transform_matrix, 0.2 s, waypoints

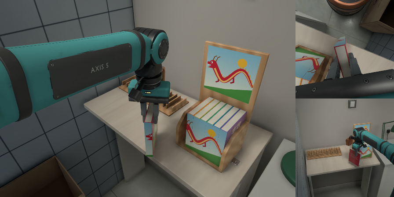R 432 -339 964, -1 3 -100, 34 94 2, 22. Base. Camera -32 -271 1350, 82 -11 -55, -18 -98 -6
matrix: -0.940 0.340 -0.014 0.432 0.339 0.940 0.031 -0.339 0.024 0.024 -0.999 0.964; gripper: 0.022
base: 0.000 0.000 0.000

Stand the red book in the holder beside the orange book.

matrix: -0.683 0.730 -0.030 0.399 0.729 0.684 0.039 -0.362 0.048 0.005 -0.999 0.949; gripper: 0.000
